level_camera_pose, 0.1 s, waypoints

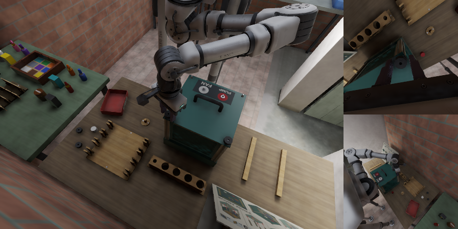R 3 498 325, 0 100 0, -68 0 73, 38. Base. Camera 748, 3 84 54, 100 -3 0
R501624331500600500432500573038 B500500500

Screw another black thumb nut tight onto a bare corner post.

R501624331500600500401500485038
